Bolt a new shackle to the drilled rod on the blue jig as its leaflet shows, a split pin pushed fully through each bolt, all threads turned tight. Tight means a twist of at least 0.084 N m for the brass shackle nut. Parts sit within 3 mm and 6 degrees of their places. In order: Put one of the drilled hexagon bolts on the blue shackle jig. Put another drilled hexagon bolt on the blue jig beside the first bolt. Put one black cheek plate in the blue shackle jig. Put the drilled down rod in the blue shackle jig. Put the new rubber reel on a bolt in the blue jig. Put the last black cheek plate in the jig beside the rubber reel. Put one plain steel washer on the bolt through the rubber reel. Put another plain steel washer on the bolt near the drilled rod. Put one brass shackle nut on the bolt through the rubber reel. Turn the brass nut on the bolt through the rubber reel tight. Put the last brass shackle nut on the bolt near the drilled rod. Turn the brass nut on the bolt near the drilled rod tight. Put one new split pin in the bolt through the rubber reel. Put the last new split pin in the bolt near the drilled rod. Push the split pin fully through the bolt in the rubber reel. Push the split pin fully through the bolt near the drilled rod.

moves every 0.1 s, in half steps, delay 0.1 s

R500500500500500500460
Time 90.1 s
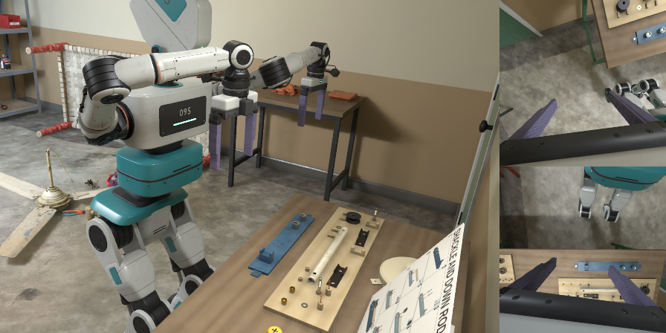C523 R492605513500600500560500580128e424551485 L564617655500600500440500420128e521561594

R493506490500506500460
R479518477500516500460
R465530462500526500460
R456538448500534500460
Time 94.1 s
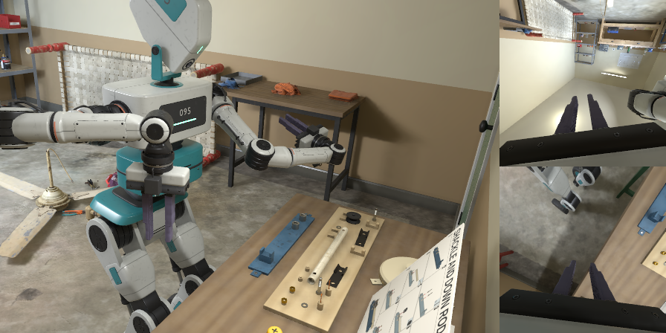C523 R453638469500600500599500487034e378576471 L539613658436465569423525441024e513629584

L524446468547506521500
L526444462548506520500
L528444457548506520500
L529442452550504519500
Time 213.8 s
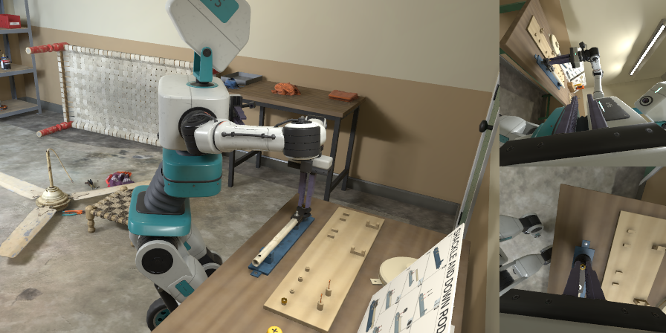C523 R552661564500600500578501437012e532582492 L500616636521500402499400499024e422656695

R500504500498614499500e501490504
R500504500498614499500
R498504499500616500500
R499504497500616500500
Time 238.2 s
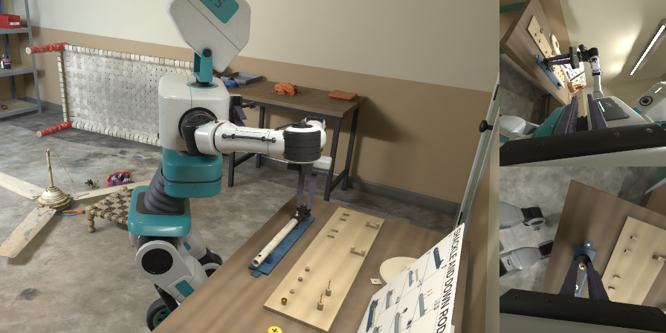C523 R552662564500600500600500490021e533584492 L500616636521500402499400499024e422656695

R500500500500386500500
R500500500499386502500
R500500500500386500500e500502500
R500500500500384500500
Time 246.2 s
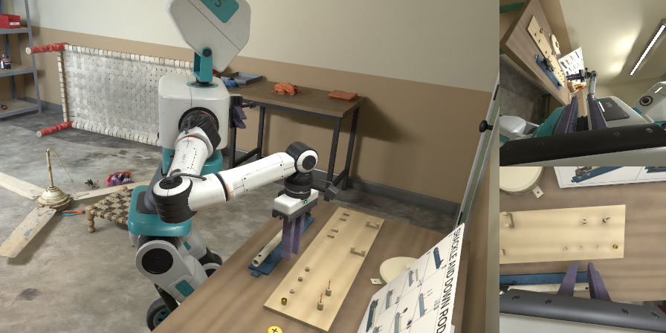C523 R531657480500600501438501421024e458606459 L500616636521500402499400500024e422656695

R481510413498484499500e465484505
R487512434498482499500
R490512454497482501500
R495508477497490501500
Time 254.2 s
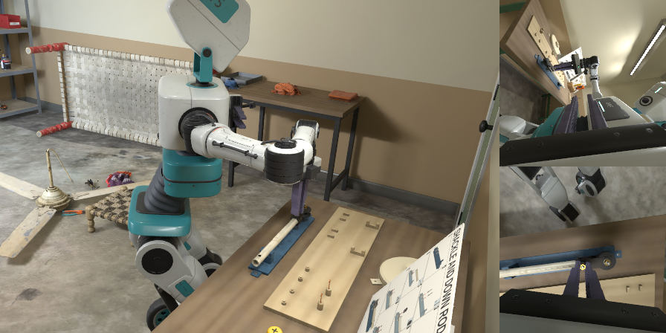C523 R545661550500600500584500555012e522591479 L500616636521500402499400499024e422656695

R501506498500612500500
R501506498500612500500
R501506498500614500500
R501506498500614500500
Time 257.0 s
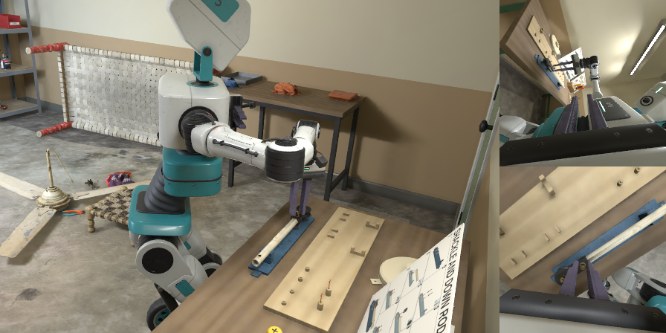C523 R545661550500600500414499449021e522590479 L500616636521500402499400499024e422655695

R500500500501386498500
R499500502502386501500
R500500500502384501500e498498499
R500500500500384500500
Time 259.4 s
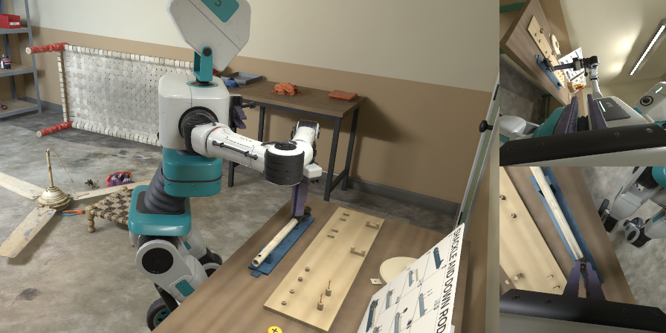C523 R545661550500600500454500589012e522591478 L500616636521500402499400500024e422656695

R500502500500548500500
R500502500500592500500
R500504500500612500500e499494502
R500504500500614500500 Le499502502
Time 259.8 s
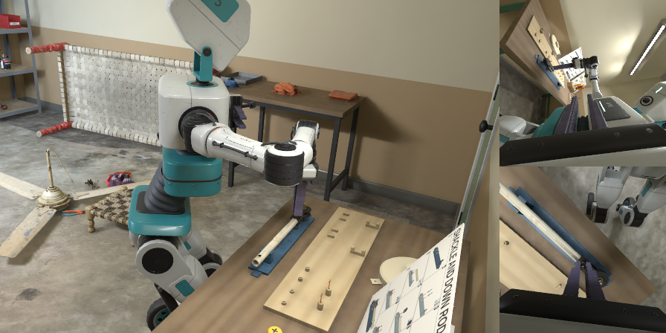C523 R545661550500600500510500600012e522591479 L500616636521500402499400499024e422656695

R500504500499614502500
R500504500500616500500
R500504500500616500500
R500504500500614500500
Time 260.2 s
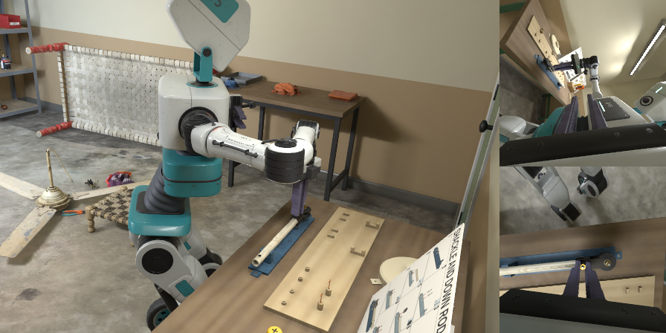C523 R545661550500600500583500556012e522591479 L500616636521500402499400499024e422656695

R501504498500614500500
R501504498500616500500
R501504498500616500500e498496499
R500504500500614500500
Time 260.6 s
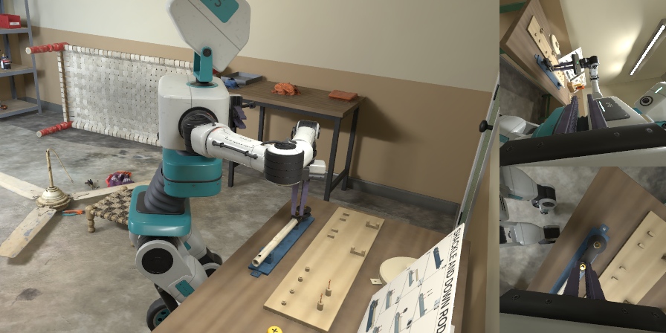C523 R545661550500600500596501473012e522591478 L500616636521500402499400500024e422656695

R500504500498614499500
R501504498498614499500
R501504498500616500500e499496502
R501504498500616500500
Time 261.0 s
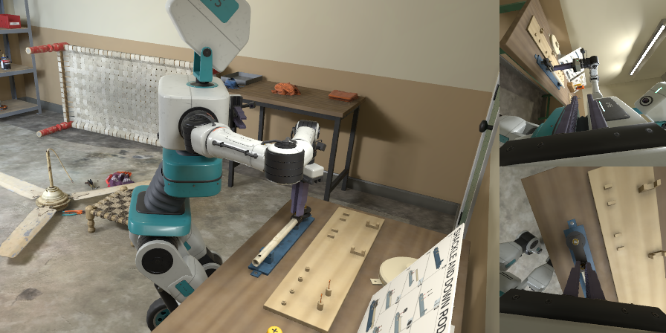C523 R545661550500600500541500409012e522590479 L500616636521500402499400500024e422656695

R501502498498616499500
R501502498498614499500
R500504500498614499500e502498501
R500504500500616500500
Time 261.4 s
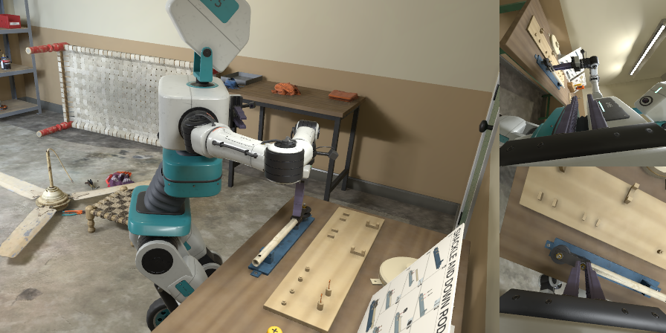C523 R545661550500600500456500410012e522590479 L500616636521500402499400500024e422656695

R501504498500616500500
R501504498500614500500e501492504
R500504500497614501500
R500502500497608501500
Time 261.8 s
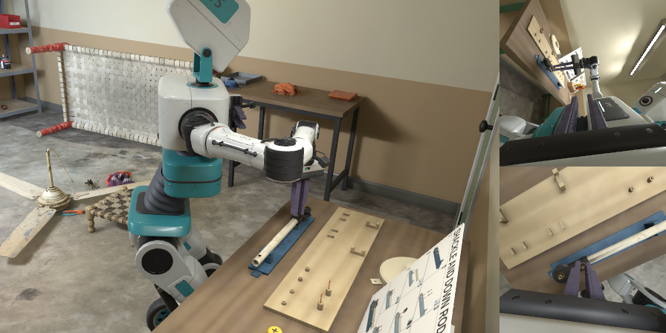C523 R545661550500600500403500476012e522589479 L500616636521500402499400500024e422656696

R501502498500566500500
R501502498500522500500
R500502500500504500500
hold
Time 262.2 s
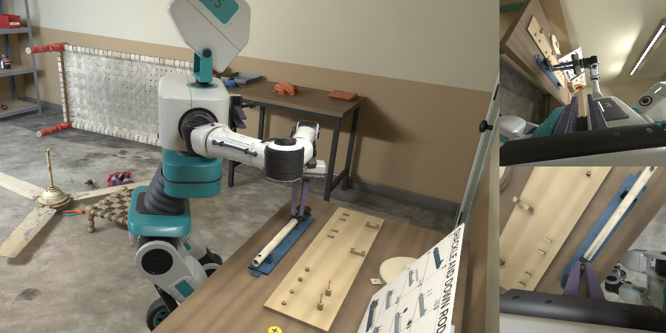C523 R545661550500600500400500506012e522589479 L500616636521500402499400499024e422656696

hold
R500502500500498500510
R500500500500498500509
hold
R500500500500492500500
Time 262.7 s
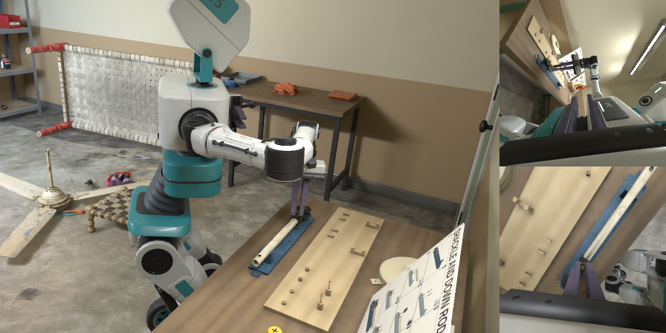C523 R545661550500600500400500505012e522589479 L500616636521500402499400499024e422656696

R500500500500452500500
R500500500500408500500
R500500500500388500500e500496500
R502500501500386500500
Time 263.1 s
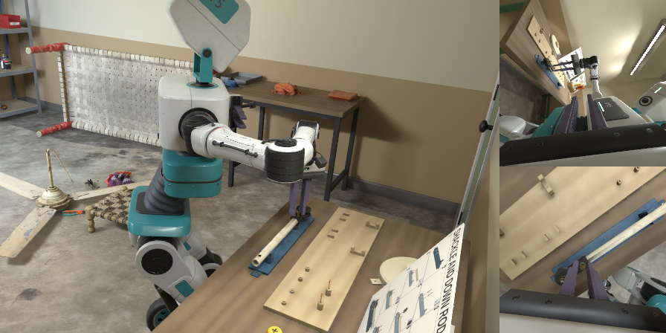C523 R545661550500600500413500450021e522589479 L500616636521500402499400499024e422656696

R502500501500386500500
R500500500500386500500
R500500500502384501500
R500500500502384501500e497496497
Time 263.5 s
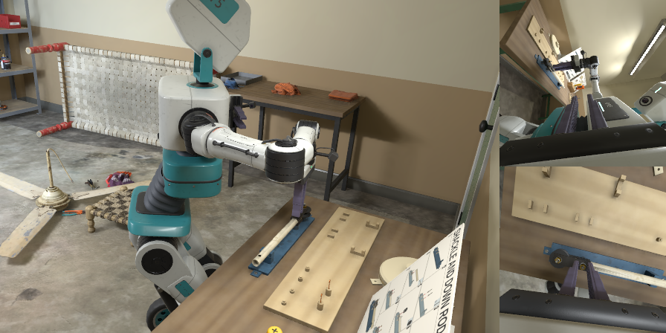C523 R545661550500600500483500401021e522591479 L500616636521500402499400499024e422656696

R500500500500386500500
R500500500501386498500
R498500499500386500500
R500500500500386500500
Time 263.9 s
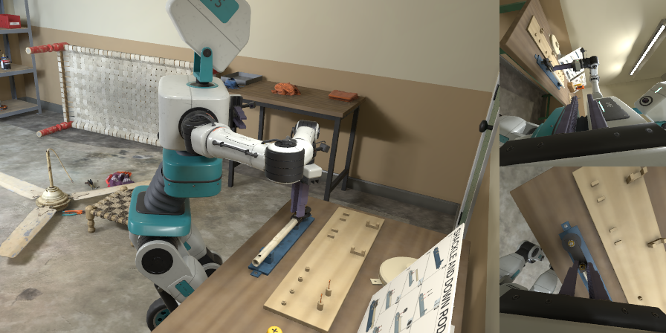C523 R545661550500600500564500423021e522591479 L500616636521500402499400499024e422656695

R500500500502386501500e498498499
R500500500502386501500
R500500500500384500500
R500500500500384500500
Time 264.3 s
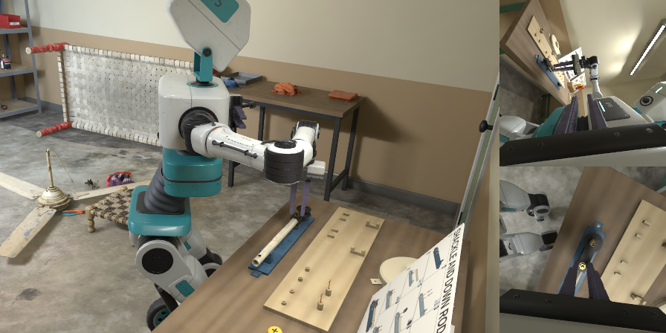C523 R545661550500600500600500500021e522591478 L500616636521500402499400499024e422656695

R500500500500386500500e500498500
R501500498500386500500
R500500500500386500500
R500500500500386500500
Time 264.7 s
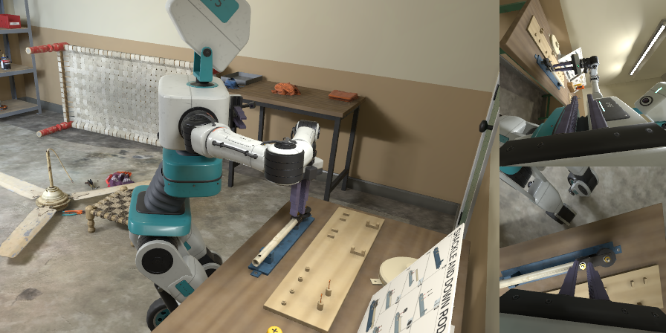C523 R545661550500600500564500577021e522591478 L500616636521500402499400500024e422656695

R500500500500384500500e501496503
R500500500500386500500
R500500500500386500500
R500500500500394500479
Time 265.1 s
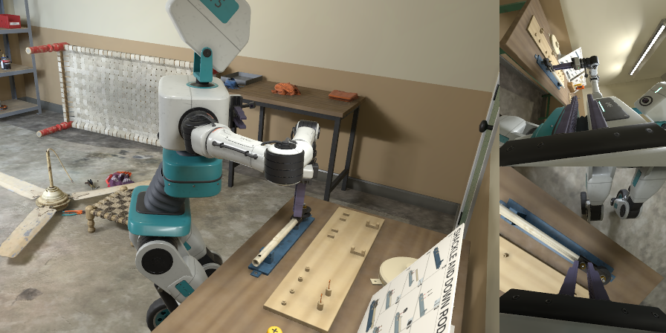C523 R545661550500600500483500598021e522591479 L500616636521500402499400500024e422656695

R500500500500434500500
R500500500500476500500
hold
hold
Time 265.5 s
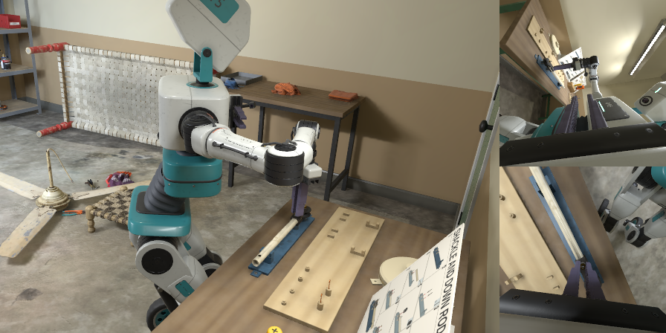C523 R545661550500600500454500589012e522592479 L500616636521500402499400499024e422656695

hold
R500500500500508500500
R500502500500548500500
R500504500500592500500e500496500
R501504498500612500500
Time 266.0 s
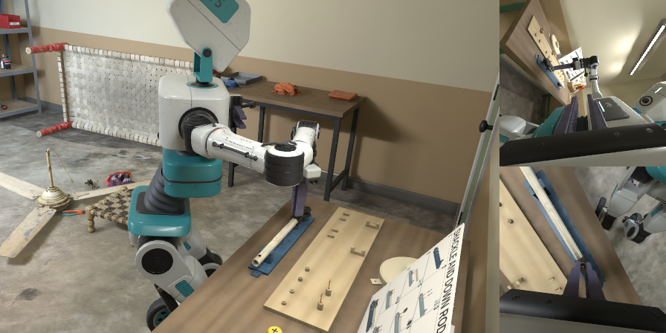C523 R545661550500600500478500598012e522592479 L500616636521500402499400500024e422656695

R501504498500614500500
R500504500500614500500e499496502
R500504500499614502500
R500504500499614502500
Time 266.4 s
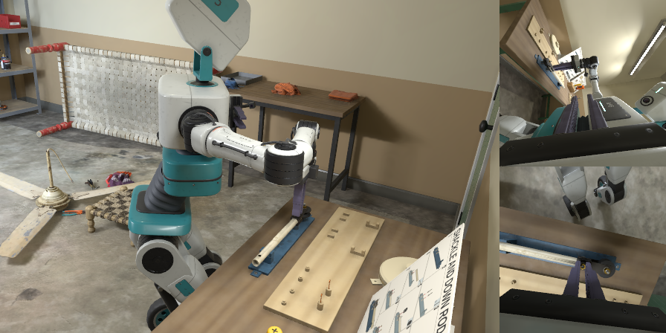C523 R545661550500600500560500580012e522591479 L500616636521500402499400499024e422656696

R500504500500616500500
R500504500500616500500
R500504500500614500500e500498500
R500504500500614500500
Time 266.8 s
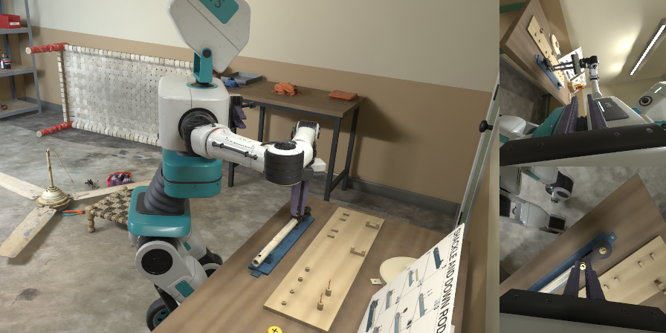C523 R545661550500600500600500505012e522591479 L500616636521500402499400499024e422656695

R500504500498614499500
R501504498500614500500e498498499
R501504498500616500500
R500504500500616500500
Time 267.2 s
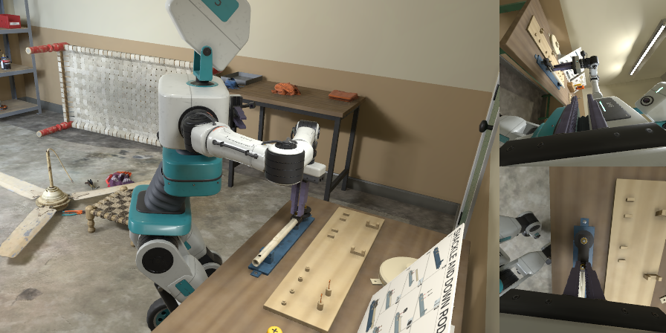C523 R545661550500600500568501427012e522591478 L500616636521500402499400500024e422655695

R500504500498614499500e501494503
R500504500498614499500
R501504498500614500500
R501504498500614500500
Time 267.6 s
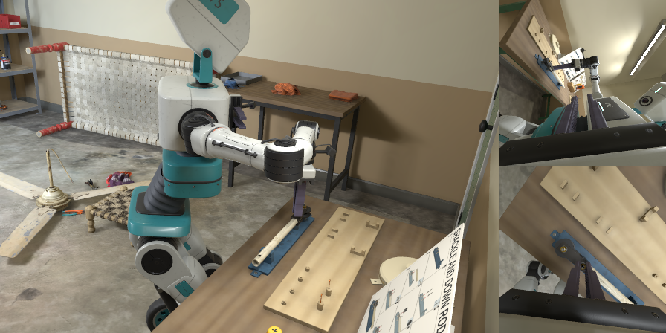C523 R545662550500600500488500401012e522590479 L500616636521500402499400499024e422657696

R500504500500616500500
R500504500497616501500e504498501
R501504498499614502500
R501504498500614500500
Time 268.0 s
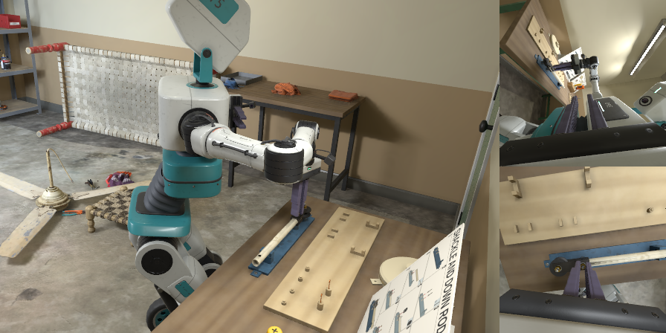C523 R545662550500600500416500446012e522590479 L500616636521500402499400500024e422656695

R500504500498606499500e502498501
R500504500498566499500
R500504500500524500500
hold
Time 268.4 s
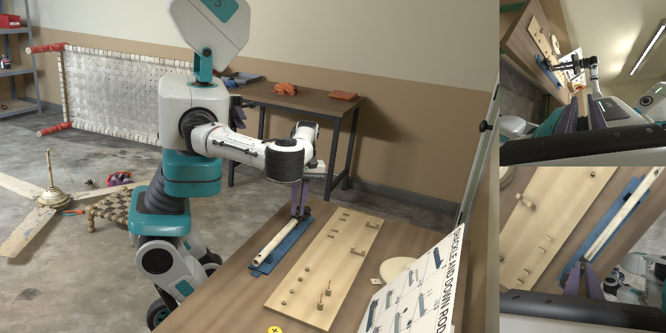C523 R545662550500600500400500504012e522590479 L500616636521500402499400500024e422656695

hold
R501502498500498500510
R501500498500498500509
hold
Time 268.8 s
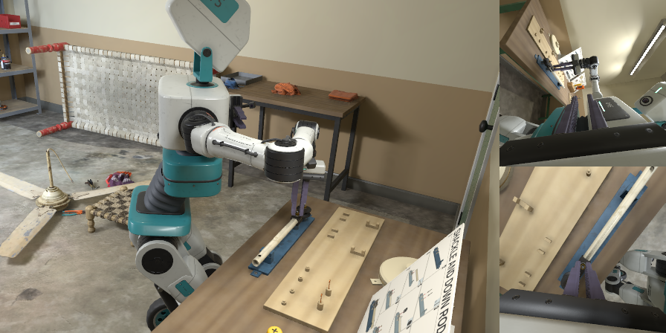C523 R545662550500600500400500505023e522590479 L500616636521500402499400500024e422656695

R500500500500492500500
R499500502500452500500
R500500500500408500500e501500503
R500500500500388500500
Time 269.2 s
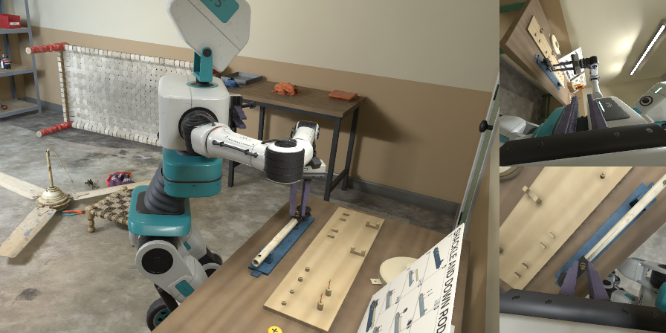C523 R545662550500600500405500469021e522590479 L500616636521500402499400499024e422656695

R502500501500386500500
R500500500500386500500e500500500
R500500500500384500500
R500500500500384500500
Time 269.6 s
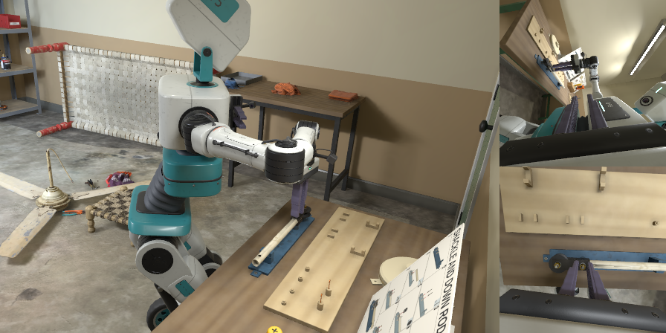C523 R545662550500600500463500407021e522590479 L500616636521500402499400499024e422656695

R500500500502386501500e498500499
R500500500502386501500
R500500500500386500500
R500500500500386500500
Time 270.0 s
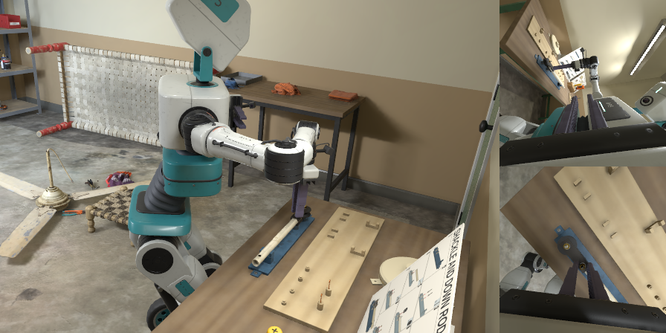C523 R545662550500600500547500412021e522591479 L500616636521500402499400500024e422656695

R500500500500384500500e499498497
R501500498500384500500
R500500500500386500500
R500500500502386501500
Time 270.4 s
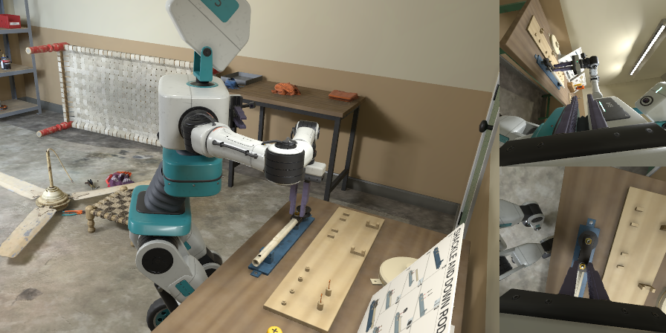C523 R545662550500600500598500479021e522591479 L500616636521500402499400500024e422656695

R500500500502386501500e498498499
R500500500500386500500
R500500500500386500500
R500500500500386500500
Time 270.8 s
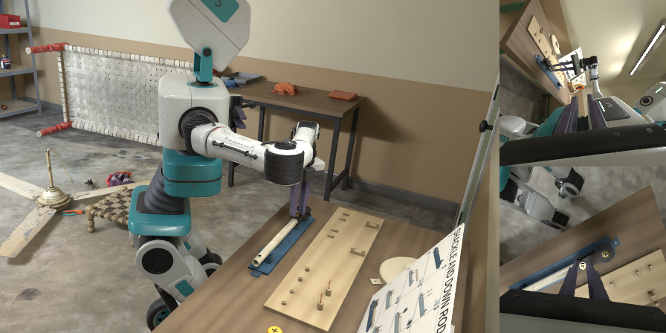C523 R545662550500600500579500561021e522592478 L500616636521500402499400500024e422656695

R500500500500384500500e501494503
R500500500500384500500
R500500500500386500500
R500500500500386500500
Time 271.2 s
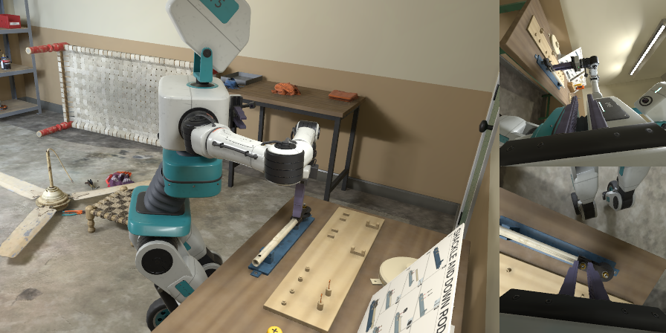C523 R545662550500600500504500600021e522592479 L500616636521500402499400499024e422656696

R500500500500394500479
R500500500500434500500
R500500500500476500500
hold
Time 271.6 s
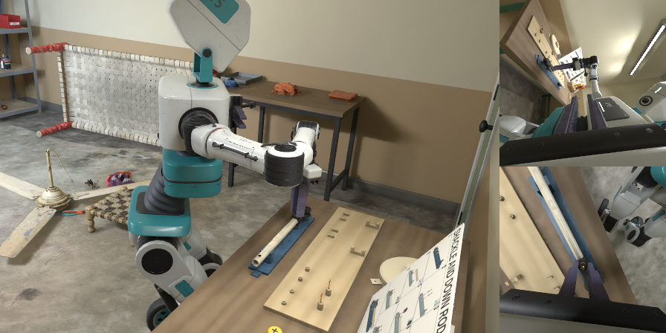C523 R545662550500600500454500589018e522592479 L500616636521500402499400499024e422656695

hold
hold
R500500500500508500500
R500502500500550500500e500496500
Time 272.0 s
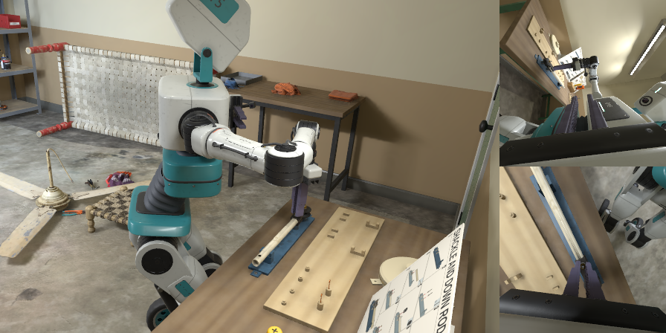C523 R545662550500600500456500590012e522592479 L500616636521500402499400499024e422656695

R500504500500592500500
R500504500500610500500
R500504500500614500500e499494502
R500504500500614500500 Le500502500
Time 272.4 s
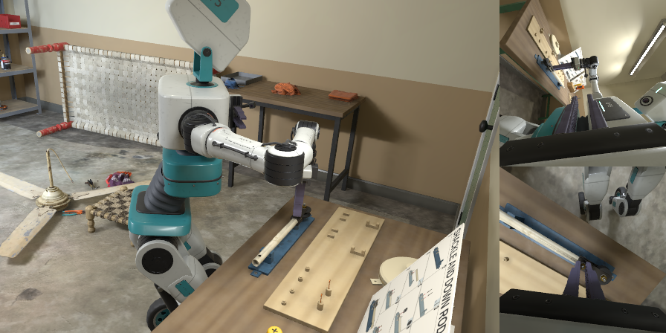C523 R545662550500600500531500595012e522591479 L500616636521500402499400499024e422656695

R500504500500614500500
R501504498500616500500
R503504499500616500500
R502504501500614500500
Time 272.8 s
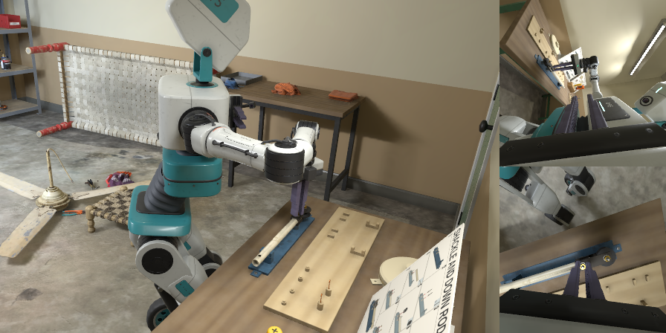C523 R545662550500600500593500537012e522591479 L500616636521500402499400500024e422656695

R500504500500614500500
R501504498500614500500
R501504498500614500500e498498499
R500504500498616499500
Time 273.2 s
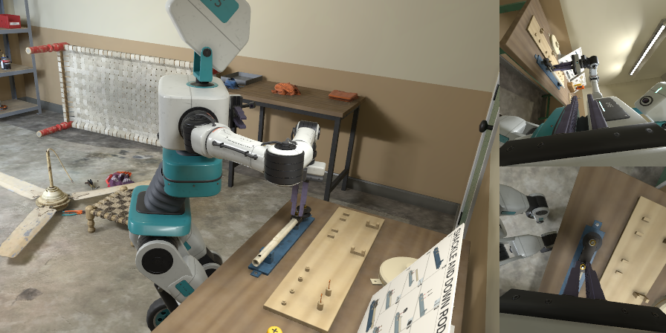C523 R545662550499600500589501454012e522591478 L500616636521500402499400500024e422656695

R500504500498616499500
R501504498500614500500
R501504498500614500500e498496499
R501504498498614499500
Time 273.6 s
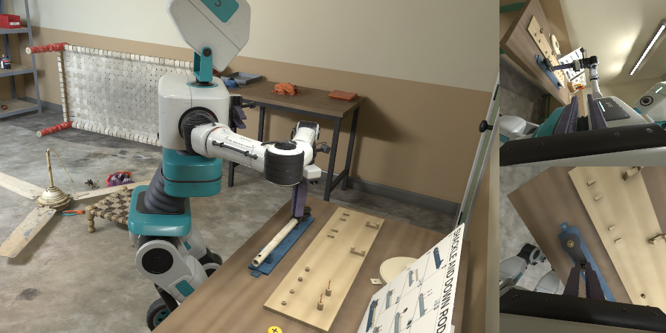C523 R545662550500600501521501402012e522591478 L500616636521500402499400500024e422656695

R500504500498614499500
R501504498498616499500
R501504498500616500500e498494499
R501504498500614500500
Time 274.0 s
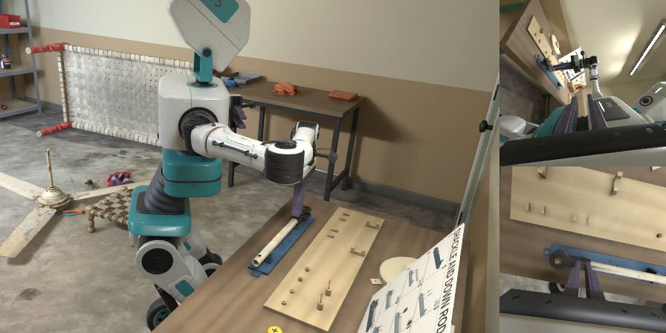C523 R545662550500600500439500421012e522590479 L500616636521500402499400500024e422656695

R501504498498614499500
R501504498497614501500
R501504498499608502500
R501504498500568500500
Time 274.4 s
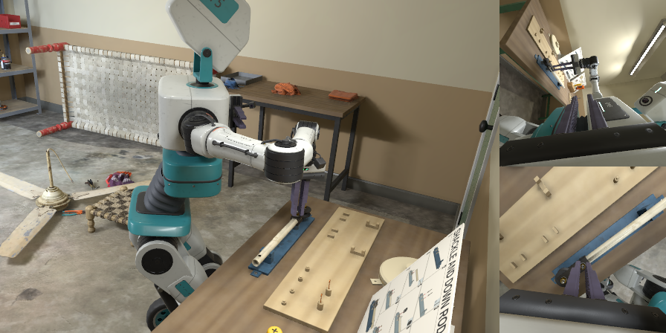C523 R545662550500600500400500494012e522591479 L500616636521500402499400500024e422656695

hold
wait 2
R500502500500500500510
R500500500500500500509
hold
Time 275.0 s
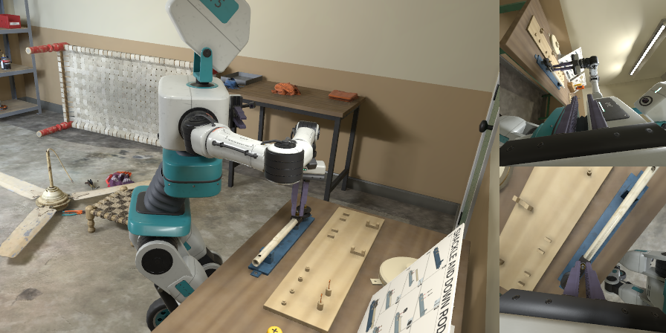C523 R545662550500600500400500504012e522591479 L500616636521500402499400499024e422656695

R500500500498490499500
R500500500500450500500e501494503
R500500500500408500500
R501500498500390500500
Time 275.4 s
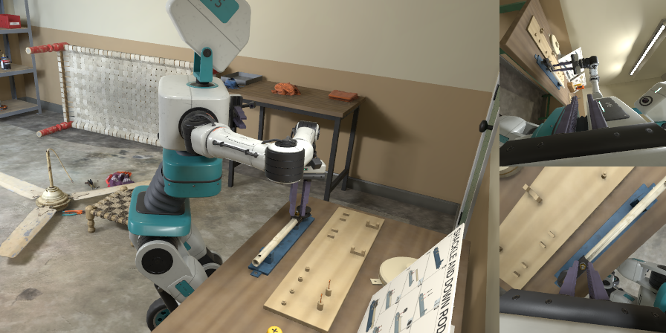C523 R545662550500600500405500468021e522590479 L500616636521500402499400499024e422656695

R500500500500386500500
R502500501500386500500e500496500
R500500500500386500500
R500500500502384501500
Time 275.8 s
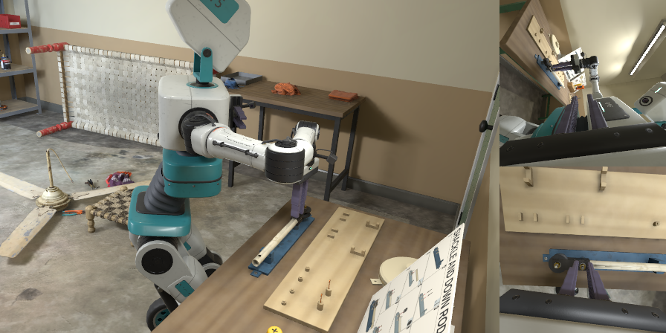C523 R545662550500600500463500407021e522590479 L500616636521500402499400500024e422656695

R500500500502384501500
R500500500500386500500e500496500
R500500500500386500500
R500500500500386500500
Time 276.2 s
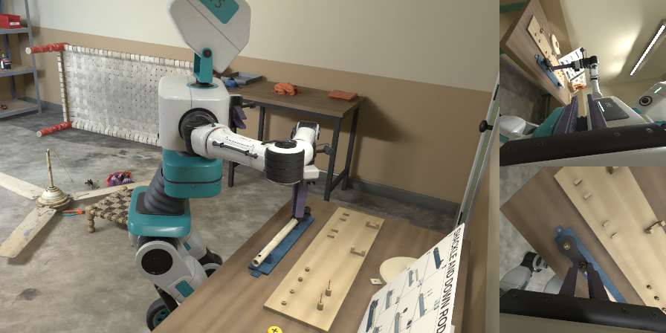C523 R545662550500600500548500412021e522590479 L500616636521500402499400500024e422657696

R500500500500386500500
R500500500502386501500
R500500500502384501500e498496499
R500500500500384500500
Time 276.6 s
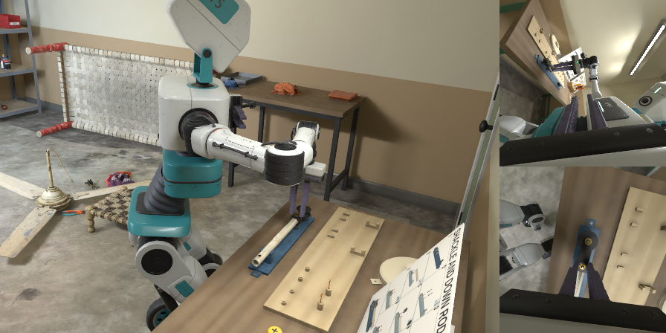C523 R545662550500600500598500480021e522591479 L500616636521500402499400499024e422656696

R500500500500386500500
R500502500500386500500
R500500500500386500500
R500500500500386500500e500494500
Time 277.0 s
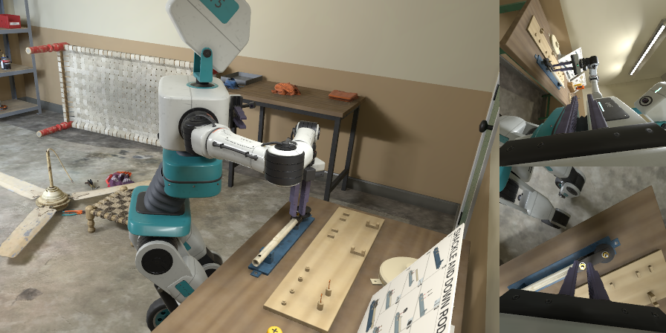C523 R545662550500600500578500562021e522592479 L500616636521500402499400499024e422656695

R500500500500386500500
R500500500500384500500
R500500500500384500500
R501500498500386500500
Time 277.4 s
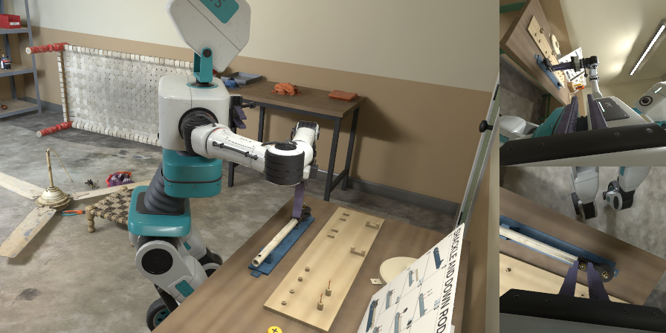C523 R545662550500600500502500600021e522592479 L500616636521500402499400499024e422656695

R501500498500394500479e500500500
R500500500500434500500
R500500500500478500500
hold
